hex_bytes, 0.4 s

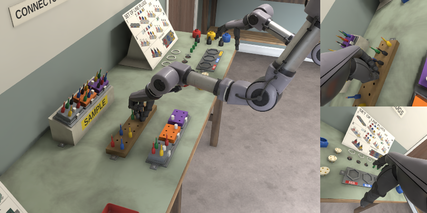R 321 644 1503, -19 97 13, -74 -23 63, 96, tips 15 -12 123, 26 105 124, 5 106 125, -16 106 122, -40 102 103. L -71 742 1030, -16 98 -13, 62 0 -79, 6, tips 14 -36 126, 21 -57 127, 5 -57 126, -11 -40 66, -27 -38 60. Base. Camera 786, 0 56 83, 100 0 0

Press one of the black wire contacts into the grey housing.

8008008008008008000008008008008008008008008008008008008008008008007F78027CE800800800FFF8416307017FD8A178D8008A078080480A7E48037FF7D5800800800
